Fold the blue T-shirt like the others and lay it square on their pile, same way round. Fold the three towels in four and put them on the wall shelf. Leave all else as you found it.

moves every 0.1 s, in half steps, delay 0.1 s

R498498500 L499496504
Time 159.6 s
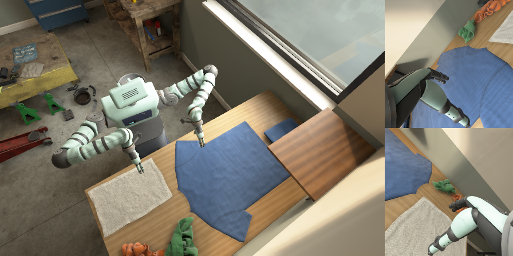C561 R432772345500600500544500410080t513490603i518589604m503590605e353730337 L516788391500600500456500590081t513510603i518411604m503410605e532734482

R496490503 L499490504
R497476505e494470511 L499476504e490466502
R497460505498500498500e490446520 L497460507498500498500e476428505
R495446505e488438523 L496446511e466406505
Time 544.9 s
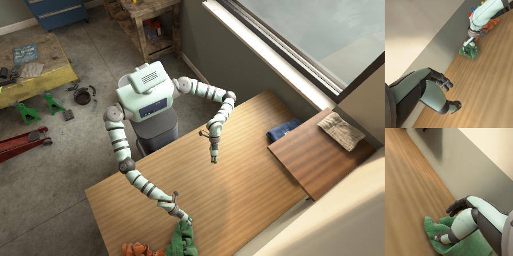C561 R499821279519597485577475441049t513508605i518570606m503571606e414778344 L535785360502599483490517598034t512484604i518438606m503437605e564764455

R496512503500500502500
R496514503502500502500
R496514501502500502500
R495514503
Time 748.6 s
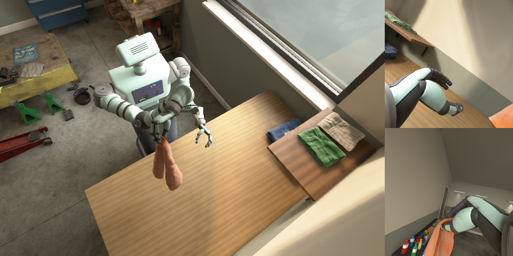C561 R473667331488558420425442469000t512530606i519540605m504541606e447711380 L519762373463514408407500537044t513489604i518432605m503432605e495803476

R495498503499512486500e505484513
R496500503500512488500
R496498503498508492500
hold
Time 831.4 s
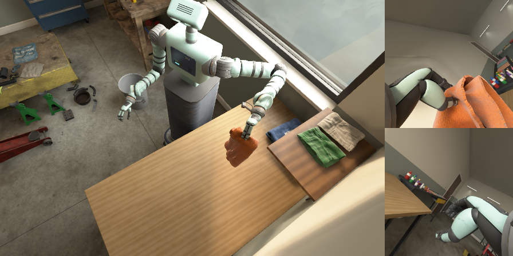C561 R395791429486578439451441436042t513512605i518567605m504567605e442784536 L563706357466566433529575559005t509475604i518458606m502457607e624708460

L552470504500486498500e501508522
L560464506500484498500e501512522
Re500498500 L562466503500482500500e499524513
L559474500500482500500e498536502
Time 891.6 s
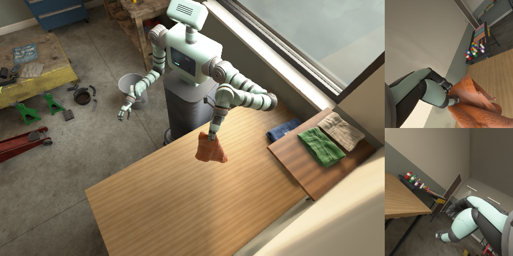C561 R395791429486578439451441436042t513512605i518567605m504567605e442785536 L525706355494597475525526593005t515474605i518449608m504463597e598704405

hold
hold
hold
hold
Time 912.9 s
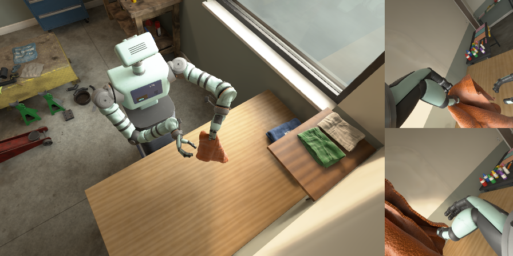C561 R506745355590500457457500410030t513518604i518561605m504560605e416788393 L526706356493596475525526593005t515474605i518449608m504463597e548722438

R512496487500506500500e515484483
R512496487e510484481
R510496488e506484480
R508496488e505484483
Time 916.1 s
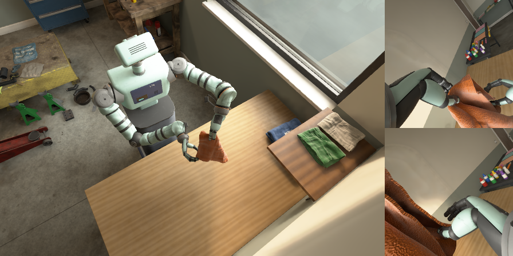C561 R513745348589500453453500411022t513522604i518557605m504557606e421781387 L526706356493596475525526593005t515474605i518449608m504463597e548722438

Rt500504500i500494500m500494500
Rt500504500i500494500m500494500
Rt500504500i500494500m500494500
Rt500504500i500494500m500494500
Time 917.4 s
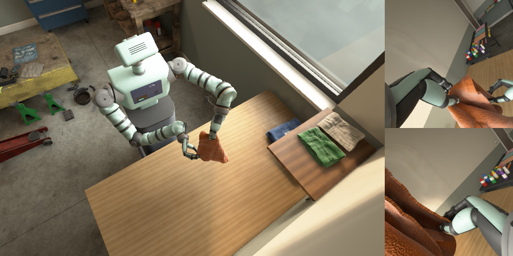C561 R513746348589500453453500411001t513529605i519543606m503542606e421781387 L526706356493596475525526593005t515474605i518449608m504463597e548722438

hold
hold
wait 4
R485486495494500511500 L492498502496502501500
R471476488488500523500 L490498500493504504500
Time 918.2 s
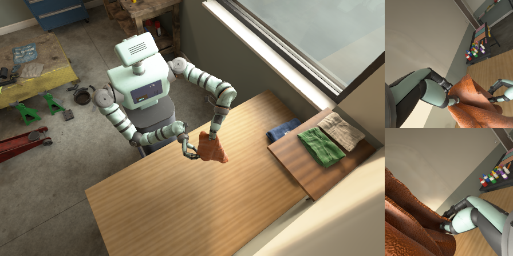C561 R513746348589500453453500411000t513531605i521543606m501541606e421781387 L526706356493596475525526593005t515474605i518449608m504463597e548722438

R466472485485500526500 L487498499493506506500
R467472487485500526500 L487498499493506504500
R467472487485502528500 L487498499493506504500
R469472486485502528500e485484466 L488500500493506506500
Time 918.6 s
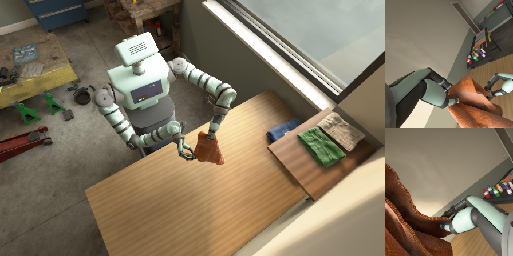C561 R506741345587513453455483412000t513531605i521543606m501541606e417780382 L524706355489595469527532591005t515474605i518449608m504463597e548725438

R469472486487500527500e482482463 L488500500491504506500
R469474486487500525500e481482467 L490500500491504504500
R469472486485502526500 L489498498493506504500
R469472486485502528500 L487498499493506504500
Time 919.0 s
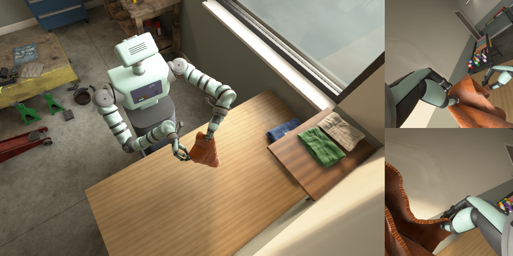C561 R500736342583526450460465415000t513531605i521543606m501541606e413777375 L522707355484592464529539587005t515474605i518449608m504463597e548729438

R467474487487500527500 L488500500493506506500
R469474486487500525500 L490500500493506506500
R471472488485500528500e481474467 L489498498493504504500
R471472490485500528500e483472469 L487498499493504504500
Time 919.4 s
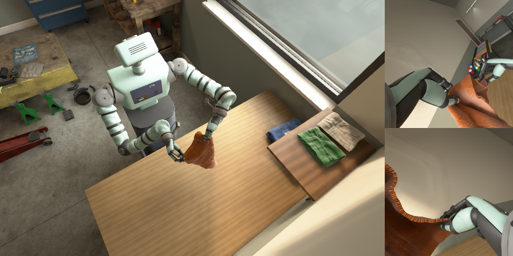C561 R493731338576537447469449420000t512531605i521543606m501541606e409773369 L520707354479589460532545584005t515474605i518449608m504463597e547733438

R474470491487500525500e486472472 L485498499491506504500
R478468492487502527500 L485498499491506504500
R478466494485502528500 L485498497493504506500
R478466494485500528500 L485498497493504506500
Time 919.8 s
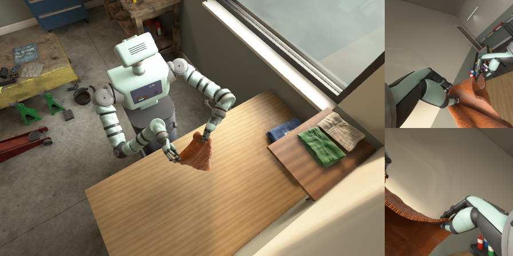C561 R488725336567546442481435426000t512531605i521543606m501541606e406767363 L518707353475586455533551579005t515474605i518449608m504463597e546737437

R478466494487500527500 L485498497493506504500
R480468494487500525500e489464476 L485496499493506504500
R480468494487500525500e485462477 L485496499491506504500
R478468494485500528500e487464478 L485498497491506504500
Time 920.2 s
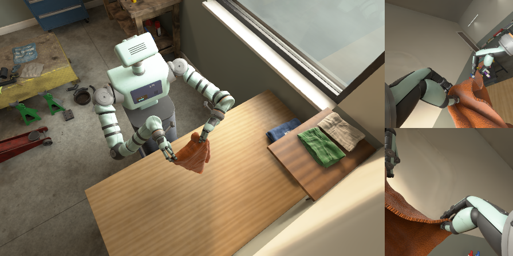C561 R483719334556553437496425434000t512531605i521543606m501541606e404760358 L515708352470582452534556575005t515474605i518449608m504463597e545740436

R479468496485500528500e488466480 L487498497493504506500
R479468496487500527500e488466482 L485498497493504506500
R478466494487502527500e486462482 L485496499493506504500
R480468494487502527500 L485498499491506504500
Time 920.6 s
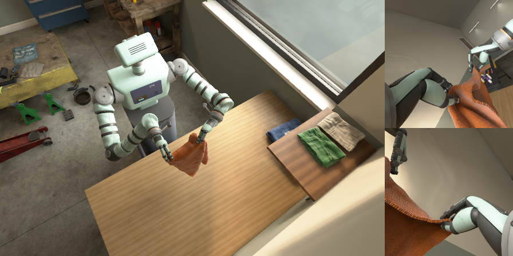C561 R479713332544557431512420442000t512531605i521543606m501541606e402752354 L512708351465578448535562570005t515474605i518449608m504463597e543744435

R485464497491502526500 L485498497491506506500
R487460499497506527500 L485496497489506506500
R492456502504510528500 L485496497489508506500
R496454503506510527500 L485496497489508506500
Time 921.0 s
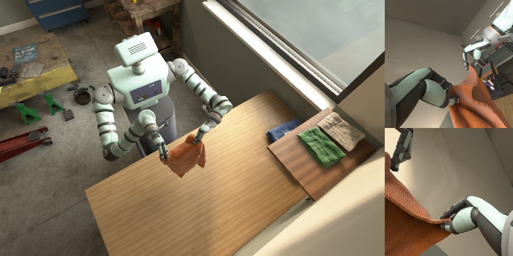C561 R475705331530561426528420446000t512531605i521543606m501542606e403744352 L509707350459573444535569564005t515474605i518449608m504463597e540748434

R496454503508510527500 L485496497487508507500
R496454503508512527500e550454512 L485494497487508507500
R496452503505512525500e548450515 L483494497487508507500
R495452503505512525500e544454517 L483494495487508507500
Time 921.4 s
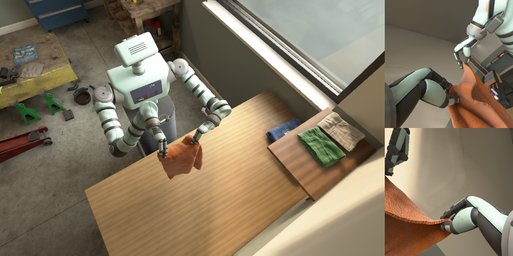C561 R474696331510569429539431439000t512531605i521543606m501542606e415735354 L506707349452565441535576555005t515474605i518449608m504463597e537752432

R495454503508512527500e543454522 L485496495487508507500
R495456503508512527500 L485496497489508508500
R499460506506510527500 L485494497489506506500
R504464507506510527500 L485494497489506506500
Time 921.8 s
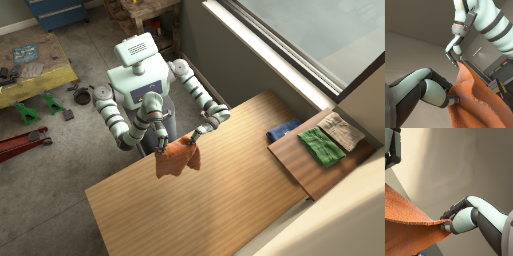C561 R473687331489573433546444431000t512531605i521543606m501542606e426725359 L503706347445557439533582546005t515474605i518449608m504463597e533756430

R506468507506512527500 L485494497491506506500
R506470509506512527500 L485496497491506504500
R506470509505512525500 L485496499489506504500
R506470507505510525500 L485494499489506506500
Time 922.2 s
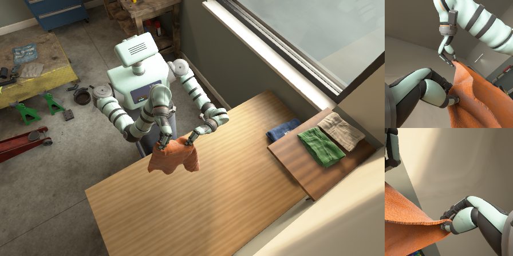C561 R474680332468572439550458424000t512531605i521543606m501542606e434716366 L500705346440549437532587538005t515474605i518449608m504463597e529759428

R506470509506510527500 L485494497491506506500
R506470509508510527500 L485494497491506506500
R506472507508510527500 L485494497491508506500
R504474507505510525500 L487494499491506504500
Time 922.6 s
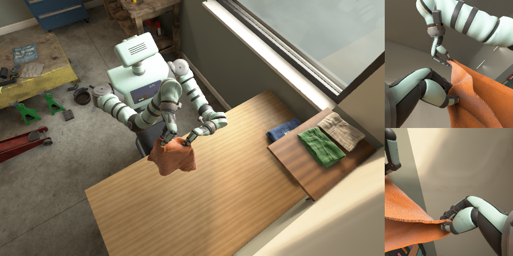C561 R475674334448567447551474418000t511531605i521543606m501542606e440705375 L497705345434542437529591530005t515474605i518449608m504462597e524761426

R499482504503506514500 L490496500
hold
hold
hold
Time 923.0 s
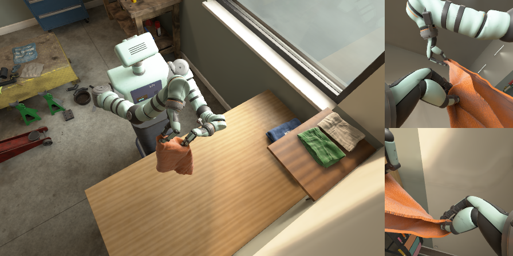C561 R476670334438562452549482415000t511531605i521542606m501542606e440697379 L496704345432538437528593525005t515474605i518449608m504462597e522762425

hold
hold
R495498505 L499496504500502500500
hold
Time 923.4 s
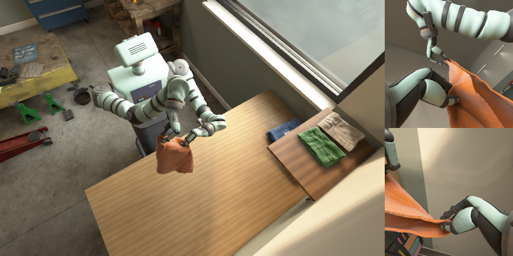C561 R476670334438562451549482415000t511531605i521542606m501542606e440697379 L496704345432538437528593525005t515474605i518449608m504462597e522762425

hold
hold
hold
hold
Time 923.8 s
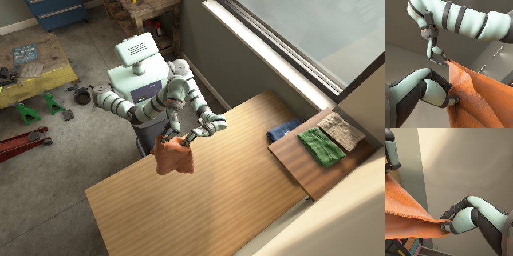C561 R476670334439562451549482415000t511531605i521542606m501542606e440698379 L496704345431538438528593525005t515474605i518449608m504462597e522761425

hold
hold
hold
hold
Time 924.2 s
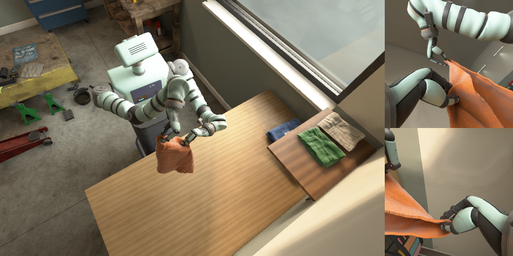C561 R476670334439562451549482415000t511531605i521542606m501542606e440698379 L496704345431538438528593525005t515474605i518449608m504462597e522761425

hold
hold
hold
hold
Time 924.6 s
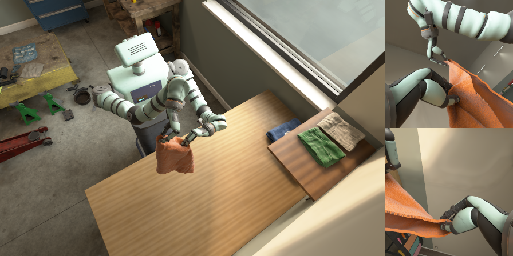C561 R476670334439562451549482415000t511531605i521542606m501542606e440698379 L496704345431538438528593525005t515474605i518449608m504462597e522761425

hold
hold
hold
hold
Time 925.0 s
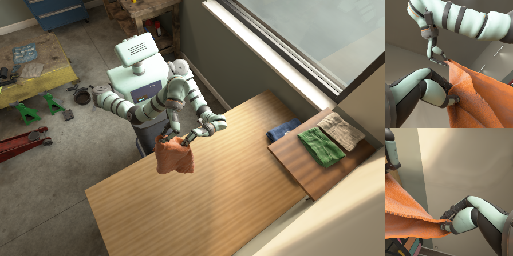C561 R476670334439562451549482415000t511531605i521542606m501542606e440698379 L496704345431538438528593525005t515474605i518449608m504462597e522761425

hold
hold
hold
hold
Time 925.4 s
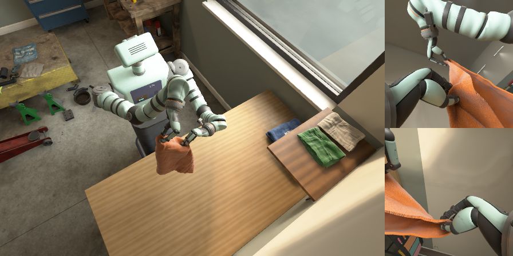C561 R476670334439562451549482415000t511531605i521542606m501542606e440698379 L496704345431538438528593525005t515474605i518449608m504462597e522761425

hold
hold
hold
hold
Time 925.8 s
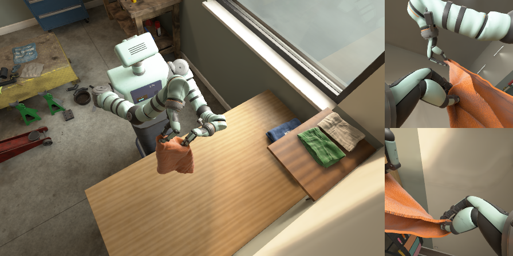C561 R476670334439562451549482415000t511531605i521542606m501542606e440698379 L496704345431538438528593525005t515474605i518449608m504462597e522761425

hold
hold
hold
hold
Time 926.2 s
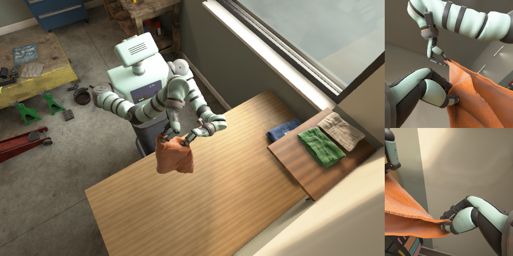C561 R476670334439562451549482415000t511531605i521542606m501542606e440698379 L496704345431538438528593525005t515474605i518449608m504462597e522761425

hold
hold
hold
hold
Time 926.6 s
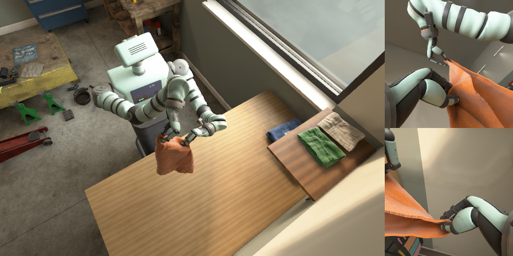C561 R476670334439562451549482415000t511531605i521542606m501542606e440698379 L496704345431538438528593525005t515474605i518449608m504462597e522761425

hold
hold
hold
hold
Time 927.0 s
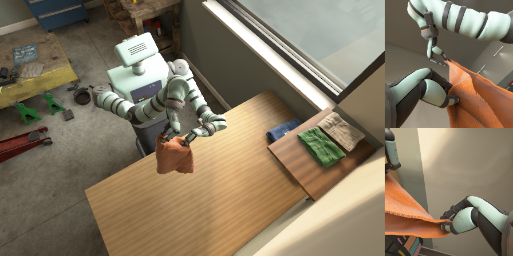C561 R476670334439562451549482415000t511531605i521542606m501542606e440698379 L496704345431538438528593525005t515474605i518449608m504462597e522761425

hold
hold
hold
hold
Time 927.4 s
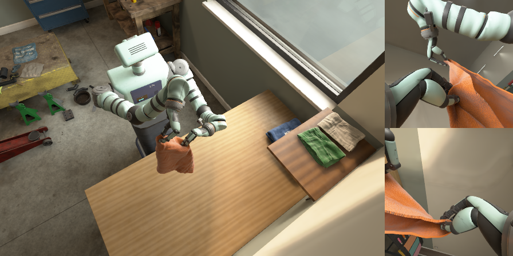C561 R476670334439562451549482415000t511531605i521542606m501542606e440698379 L496704345431538438528593525005t515474605i518449608m504462597e522761425

Lt498496499i500499499m500495504
Lt497502499i500494498m500480509
Lt497508499i500487496m500471509
Lt497516498i499479494m500469504
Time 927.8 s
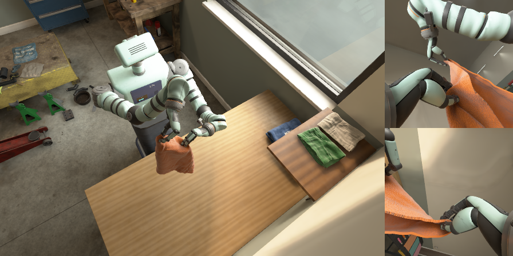C561 R476670334439562451549482415000t511531605i521542606m501542606e440698379 L496704345431538438528593525012t513474605i518447607m504451604e522761425

Lt498516498i500485497m500486500
Lt500508500i500495501m500498499
Lt501502501
Li500503502
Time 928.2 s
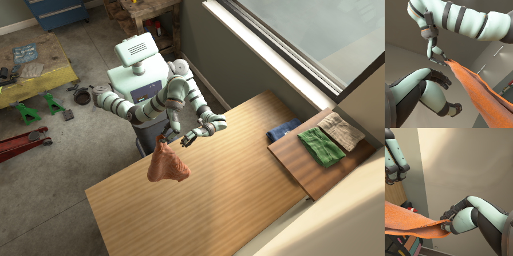C561 R476670334438562451549482415000t511531605i521543606m501542606e440698379 L496704345431538438528593525044t512489604i518432604m504432606e522761425

L499496504
Li500501500
hold
hold
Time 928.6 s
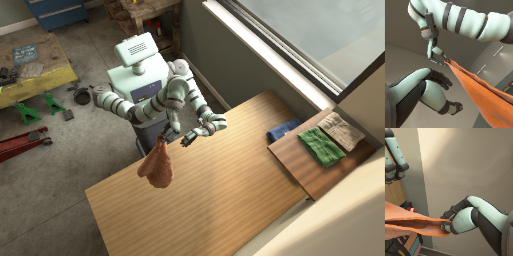C561 R476670334438562451549482415000t511531605i521543606m501542606e440698379 L496704345431538438528593525041t512487605i518434605m504434606e523761425

L498496502
hold
L499496504
L504494509
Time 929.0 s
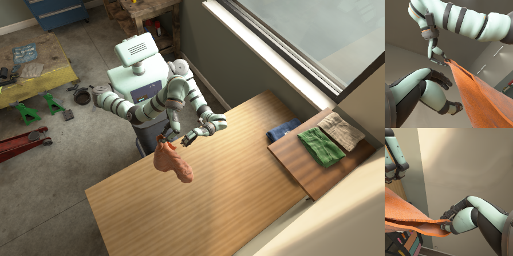C561 R476670334438562451549482415000t511531605i521543606m501542606e440698379 L496704345431538438528593525041t512487605i518434605m504434606e523761425

L511488516
L516486519
L519484523
L519486525500498502500
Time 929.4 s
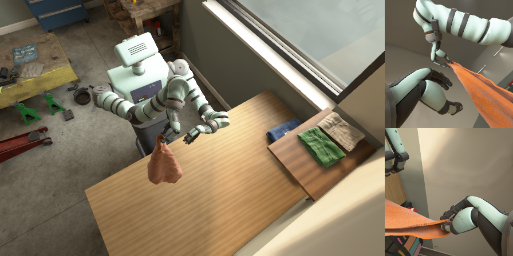C561 R476670334439562451549482415000t511531605i521543606m501542606e440698379 L500702349431538438528593525041t512487605i518434605m504434606e525761426

L519490523501498504500
L517504521504494509500
L512520520508490519500
L510528518511488522500e485548526
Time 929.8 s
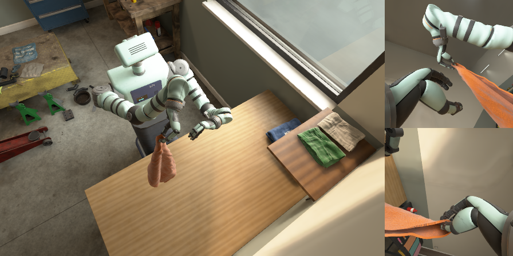C561 R476670334438562451549482415000t511531605i521543606m501542606e440698379 L505702353432535436521593529041t512487605i518434605m504434606e528763430

L510530516511488524500
R495498503 L510530516511488524500
L510530516511488524500
L508530517511488524500
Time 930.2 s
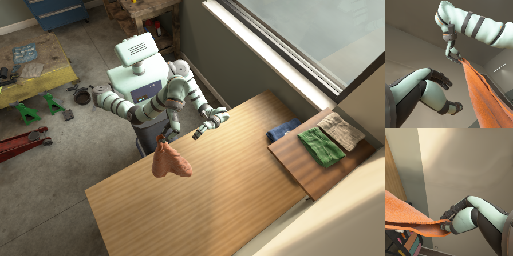C561 R476670335439562451549482415000t511531605i521543606m501542606e440698379 L508709357432528432501593538041t512487605i518434605m504434606e525773437

L508530517511488524500
L510530516511486524500
L510528516511486524500
L508528519511488524500
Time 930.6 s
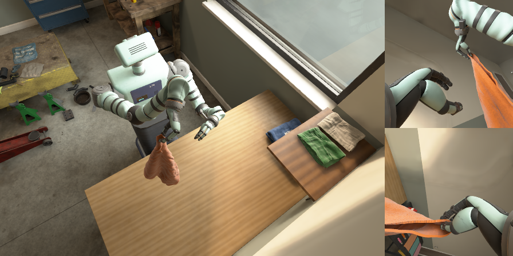C561 R476670335438562451549482415000t511531605i521543606m501542606e440698379 L511716360435522428479587545041t512487605i518434605m504434606e521783445

L510530518511488524500
L510530516511488524500e487526535
L510530516511488524500e487524535
L507532515513486522500e478524531
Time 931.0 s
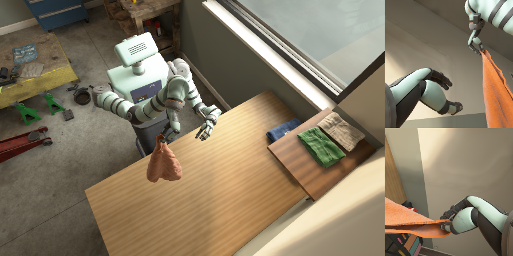C561 R476670335438562451549482415000t511531605i521543606m501542606e440698379 L513722363437517424461578549041t512487605i518434605m504434606e517790452

L502534512513486522500e475524530
L496536511511488524500e471524528
L494538511511488524500e465524528
L494538509511488524500e462520524
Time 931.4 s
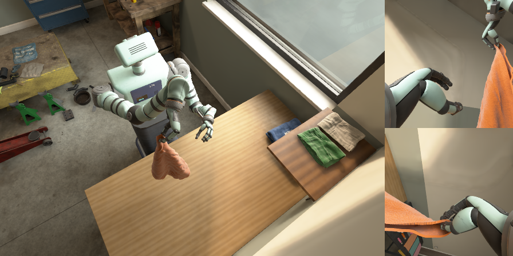C561 R476670335438562451549482415000t511531605i521543606m501542606e440698379 L515732366443512418441563551041t512487605i518434605m504434606e511795459

L494538509511486524500e460518523
L496538509513486524500e457518519
L494540509513488524500e457516517
L494540509511488524500e457514517
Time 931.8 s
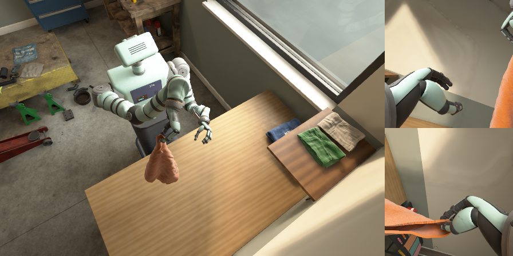C561 R476670335438562451549482415000t511531605i521543606m501542606e440698379 L515741368450510414425545549041t512487605i518434605m504434606e502800465

L496538509511486522500e457512517
L494538509511486522500e458508515
L494538509511488524500e458506515
L494538509511488524500e460504512
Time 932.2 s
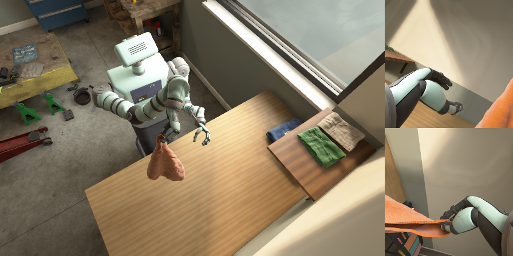C561 R476670335438562451549482415000t511531605i521543606m501542606e440698379 L514750370457509410414527544041t512487605i518434605m504434606e492802469

L494538509513488524500e464504512
L494538509513486524500e466502511
L496538509511486524500e468500511
L497526507508492517500e479500506
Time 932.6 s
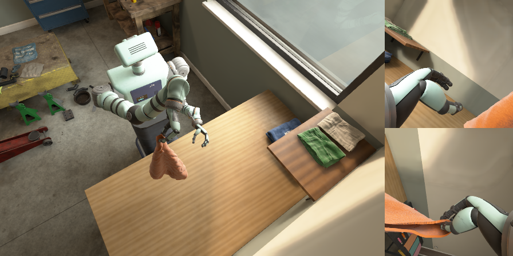C561 R476670335438562451549482415000t511531605i521543606m501542606e440698379 L514759371465510407407506536041t512487605i518434605m504434606e483803472

Le492500500
hold
hold
hold
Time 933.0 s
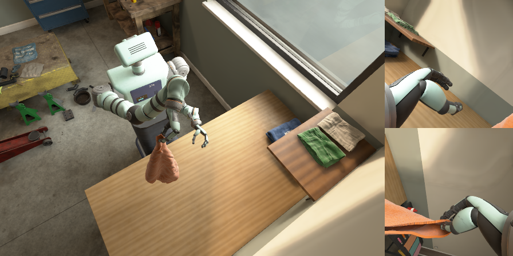C561 R476670335439562451549482415000t511531605i521543606m501542606e440698379 L514762372466510406406500534041t512487605i518434605m504434606e480803473

hold
hold
hold
hold
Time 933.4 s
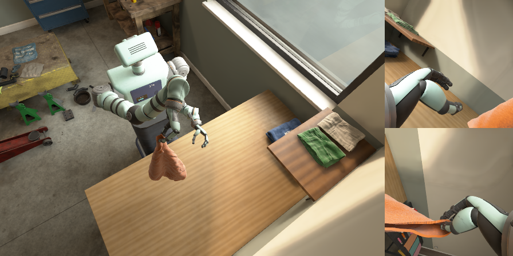C561 R476670335439562451549482415000t511531605i521543606m501542606e440698379 L514762372466510406406500534041t512487605i518434605m504434606e480803473

hold
hold
hold
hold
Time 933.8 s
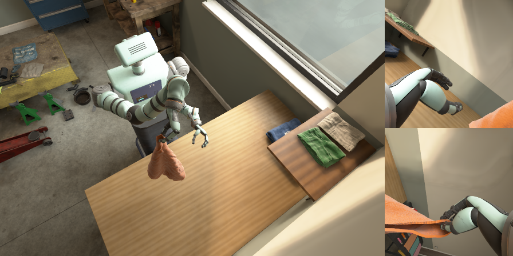C561 R476670335438562451549482415000t511531605i521543606m501542606e440698379 L514762372466510406406500534041t512487605i518434605m504434606e480803473

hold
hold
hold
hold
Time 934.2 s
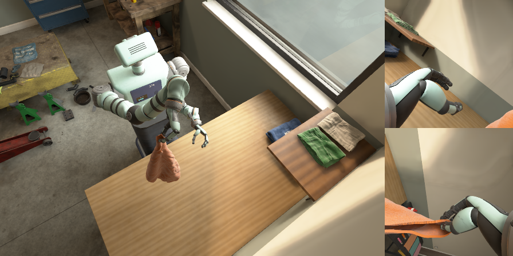C561 R476670335439562451549482415000t511531605i521543606m501542606e440698379 L514762372466510406406500534041t512487605i518434605m504434606e480803473

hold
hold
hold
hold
